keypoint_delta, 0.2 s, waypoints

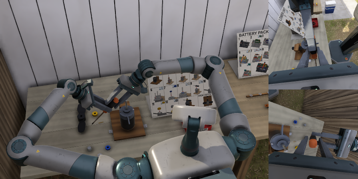R -149 1152 1073, -68 70 -19, -68 -71 -18, 47. L -169 1170 1068, 64 75 18, 26 0 -96, 31. Camera 2287, -2 70 71, 100 3 0

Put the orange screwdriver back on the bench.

R510490500505505501495495499 L499500500493500530509500470
